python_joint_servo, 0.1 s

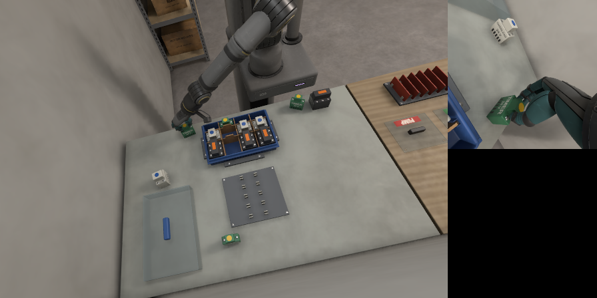R joints 1 42 -61 121 24 10 8, 240 -391 66, -26 -4 -96, 15 -99 0, 24, tips 13 21 105, 17 57 106, 3 58 106. Torso joints 535. Base. Camera 781 -211 773, -48 -5 -87, 19 97 -17
arm.servo_j([0.009, 0.738, -1.062, 2.104, 0.422, 0.183, 0.143])
arm.gripper.move(0.024)
arm.move_thumb(0.013, 0.021, 0.105)
arm.move_index(0.017, 0.057, 0.106)
arm.move_middle(0.003, 0.058, 0.106)
torso.move(0.535)
base.move(0.000, 0.000, 0.000)

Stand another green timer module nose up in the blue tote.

arm.servo_j([0.010, 0.738, -1.060, 2.105, 0.422, 0.182, 0.143])
arm.gripper.move(0.008)
arm.move_thumb(0.014, 0.041, 0.098)
arm.move_index(0.017, 0.045, 0.102)
arm.move_middle(0.003, 0.052, 0.103)
